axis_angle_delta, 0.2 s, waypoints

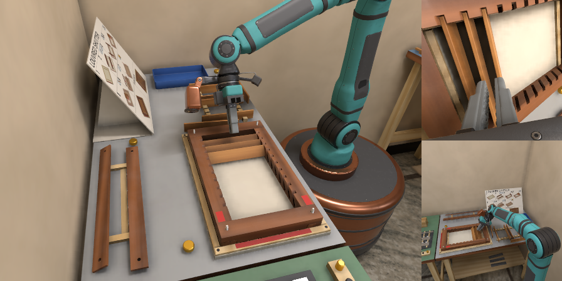R 605 270 84, -4 59 -81, -7 80 59, 10. Camera 793 966 607, -13 -77 -62, -99 16 2

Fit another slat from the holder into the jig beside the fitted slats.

position: -0.5 -4.3 3.1; rotation: -1.00 -0.06 0.00 10.3; gripper: 1.0
